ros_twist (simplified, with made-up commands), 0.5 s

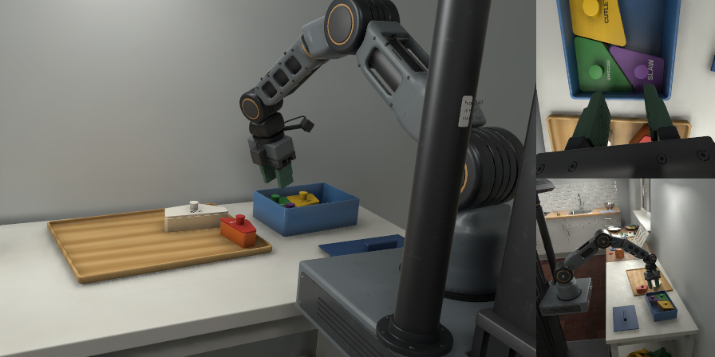R 620 20 123, 9 -32 -94, -96 -28 0, 40. Base. Camera -546 606 493, 87 -42 -28, -42 -91 7

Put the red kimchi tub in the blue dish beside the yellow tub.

twist: {linear: {x: -0.081, y: 0.143, z: -0.010}, angular: {x: 0.53, y: 0.18, z: 0.18}}
gripper: {position: 0.040}
cmd_vel: {linear: {x: 0.000, y: 0.000}, angular: {z: 0.000}}
